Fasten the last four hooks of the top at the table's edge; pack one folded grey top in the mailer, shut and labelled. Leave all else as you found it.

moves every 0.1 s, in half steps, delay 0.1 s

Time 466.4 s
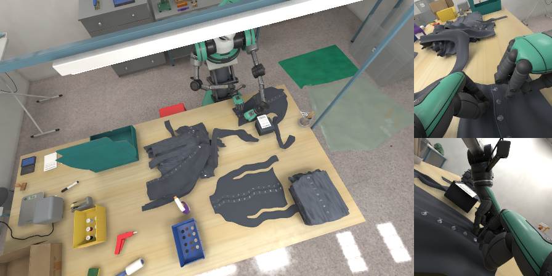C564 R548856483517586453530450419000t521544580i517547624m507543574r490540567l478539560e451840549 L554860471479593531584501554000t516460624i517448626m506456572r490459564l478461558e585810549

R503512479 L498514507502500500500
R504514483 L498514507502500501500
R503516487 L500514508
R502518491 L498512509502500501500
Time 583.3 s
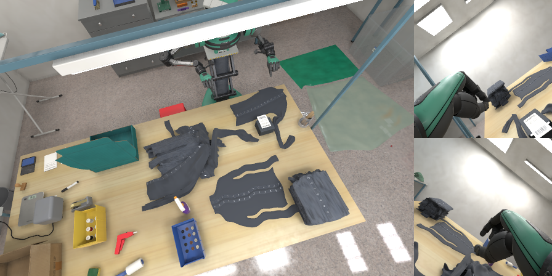C564 R489773475528571435528429435011t515529625i515565625m506544574r490540566l478539560e398776566 L596773503504571430496571571000t512458624i518451625m506456573r490459565l479461559e608809619

Rt500482502i499521502m499504522r500498515l501498506 Lt508472484i508529482m500500497r500500497l501499497
Rt500468501i502529501m497526544r498510540l501502528 Lt507488494i503506496m500500497r500500497
Rt500466497i503531497m496549543r496548553l497527546 Lt508481488i505511491m500500497r500500497l500500498
R500498500t500476496i506521496m499557526r497563539l492556538 Lt508481487m500500497r500500497l500500498
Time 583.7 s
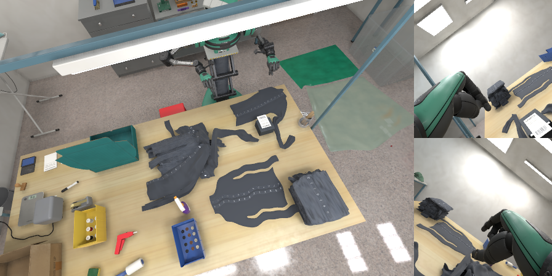C564 R489773475528571435528429435039t515512627i515585628m505548599r490538584l480537569e398776566 L596773503504571429496571571000t509445617i520469616m506455570r490459561l479460555e608809619

Rm501533509r499550515l492560514 Lt508482487i506513490m500500497l500500498
Ri503504499m501518500r501524500l497536497 Lt507485489i506510491m500500497r500499497l500499498
Rr501511498l500514495 Lt506487490i506509492m500500497l500499498
Rm500505499 Lt504490492i505506495m500500498
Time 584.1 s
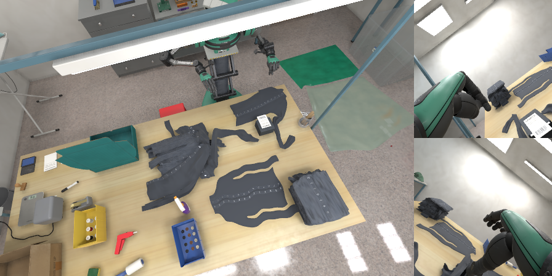C564 R489772475528570435528429436096t515489623i521605624m504601626r487600623l471597606e398776566 L596773503504571429496571571000t510442613i521471615m506453568r490459558l479460553e608809619

Rl501503499 Lt511491493i500493504m500502503r500500501
Rl500503498 Lt526485489i499456517m499499530r500504515l501502503
Lt536479482i501420511m498463556r497487550l500500529
Lt541472471i507395489m499408544r492437560l491471551
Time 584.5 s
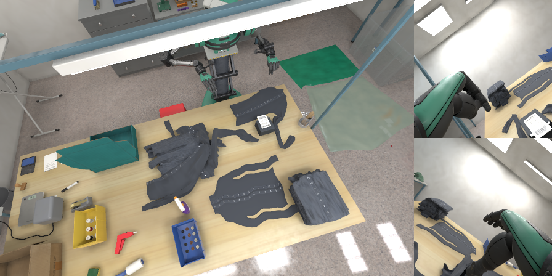C564 R489772475528570435528429436096t515488623i521606624m504606625r488606622l472603603e398776566 L596773503504571429496571571000t513439611i521468615m505456572r491460560l479460552e608809619

Lt537466461i509396481m503398526r492395524l481425535
Lt531471462i511405476m500407514r495410491l481419505
Lt531479467i514420475m499451488r500464486l488455491
Lt530490476i503446478m498493493r501494495l498489493
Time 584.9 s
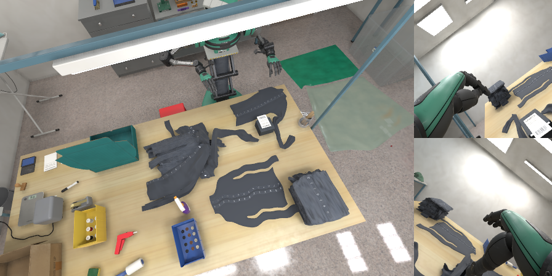C564 R489772475528570435528429436096t515488623i521606624m504606625r488606622l473601604e398776566 L596773503504571429496571571001t519420605i527434629m506374621r482381616l466412604e608809619

Lt517501489i491504502m499517509r501510507
Lt509504500i491540506m500542511r502530510l503514506
Lt506502502i492544499m501552504r503548504l506533505
Lt508501501i494532490m500542494r503545495l507540498
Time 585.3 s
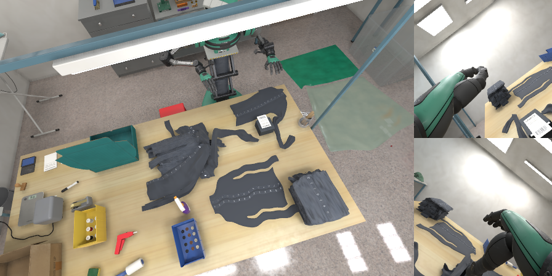C564 R489772475528570435528429436096t515488623i521606624m504606625r488606622l473601604e398776566 L596773503504571429496571571013t554407578i533385616m504372618r484374612l461389595e608809619

Li496514492m500522492r502526493
Lt508501501l502512495
Lt502498500i498502499r500504498l500505498
Lt500498500m500501499l500503498
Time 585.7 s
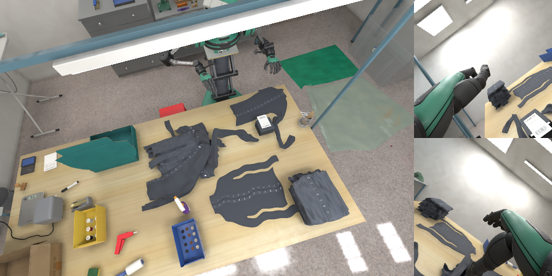C564 R489772475528570435528429436096t515488623i521606624m504606625r488606622l473601604e398776566 L596773503504571429496571571000t563408579i525417606m505415612r487419608l468428593e608809619

Lt499498500i499501500 B500501500
Lt501499500 B499504499
Lt501499500 B498509499
Lt499498500i499501499 B497513498
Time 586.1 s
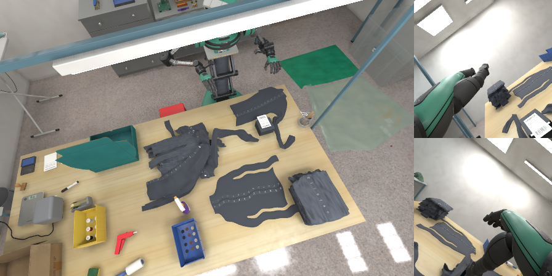C564 R489772475529570435528429436096t515488623i521606624m504606625r488606622l473601604e399776566 L596773503504571429496571571000t563406579i524418606m505416611r487421606l468431591e609809619

Lt500499500 B496517498
B496521497
B495525497
B494528496
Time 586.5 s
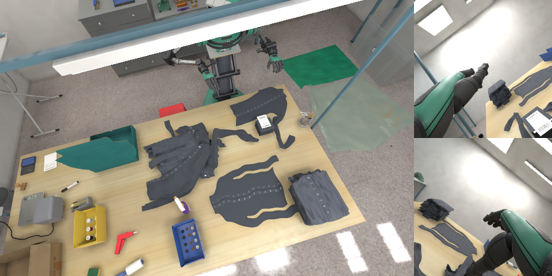C564 R494772478528570435528429435096t515488623i521606624m504606625r488606622l473601604e404776570 L601773505504571429497571571000t564405579i523419605m505416611r487421606l468431591e615809621

B493532495
B493535495
B492539495
B491542495
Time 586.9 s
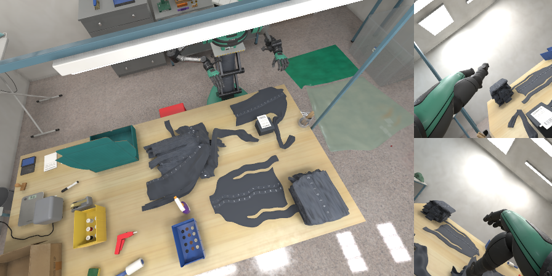C564 R504772483527570435527429435096t515488623i521606624m504606625r488606622l473602604e415776576 L611773509503571429497571571000t564405579i523419605m505416611r487421606l468431591e626809625

B490545494
B490548493
B489550493
B489553492
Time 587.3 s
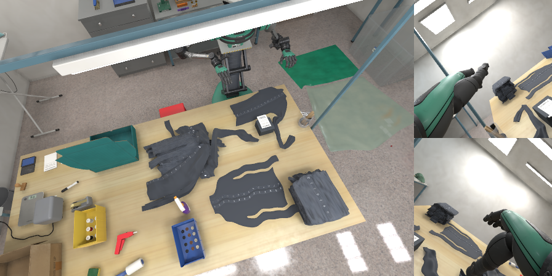C564 R518773491526570434526429435096t515488623i521606624m504606625r488606622l473602604e431776586 L626773515502571429499571571000t564405579i523419605m505416611r487421606l468431591e643809631

B489555492
B489557492
B488558492
B487560492
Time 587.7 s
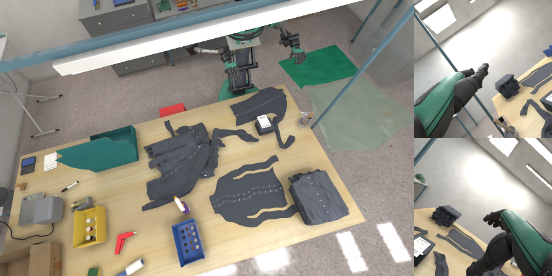C564 R536772500525570434525429434096t515488623i521606624m504606625r488606622l473602604e450776597 L644773522500571429500571571000t564405579i523419605m505416611r487421606l468431591e663809637

B487561492
B487562492
B487562491
B487563491
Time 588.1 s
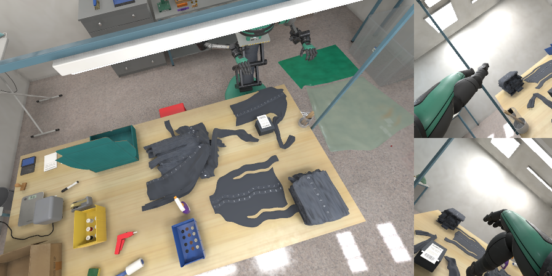C564 R553772509523570433523429434096t515488623i521606624m504606625r488606622l472602604e472776608 L661773529499571429501571571000t564405579i523419605m505416611r487421606l468431591e686809644

B487563491
B487563491
B487563491
B487562492
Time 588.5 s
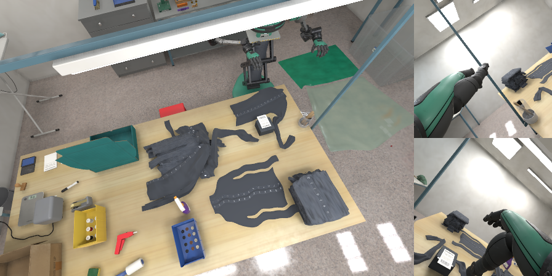C564 R576772520522570432522429433096t515488623i521606624m504606625r488606622l472602603e495776620 L685773537497571429503571571000t564405579i523419605m505416611r487421606l468431591e710809651

B487561492
B488559492
B488558492
B488556492
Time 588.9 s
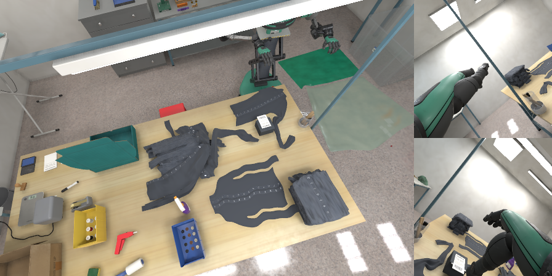C564 R597772529520570432520429432096t515488623i521606624m504606625r488606622l472602603e518776631 L706773543495571429505571571000t564405579i523419605m505416611r487421606l468431591e733809656

B488554492
B489551493
B490549494
B491547494
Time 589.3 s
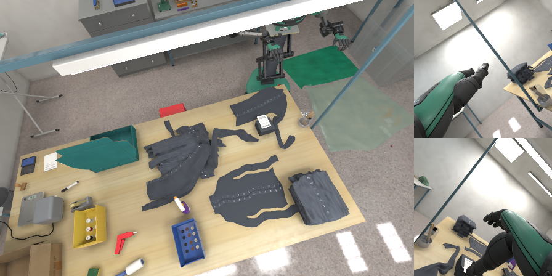C564 R615772537518570431519429432096t515488623i521606624m504606625r488606622l472603603e538776640 L725773549494571430506571570000t564405579i523419605m505416611r487421606l468431591e754809661

B491544494
B491541494
B492537495
B493534495
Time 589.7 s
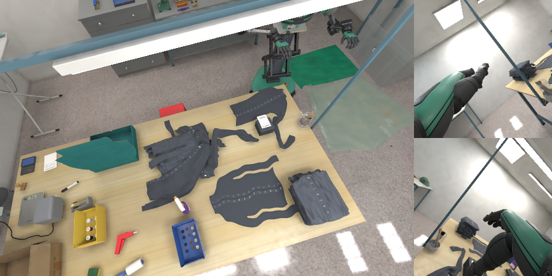C564 R630772542517571431518429432096t515488623i521606624m504606625r488606622l472603603e555776647 L740773552493571430508571570000t564405579i523419605m505416611r487421606l468431591e771809665

B494530496
B494527496
B495523497
B496520497
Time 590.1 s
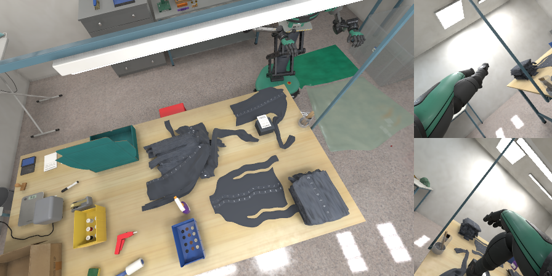C564 R641772546516570431517429432096t515488623i521606624m504606625r488606622l472603603e567776652 L751773555492571430509571570000t564405579i523419605m505416611r487421606l468431591e783809667

L498498500 B497516498
B497511498
B498507499
hold
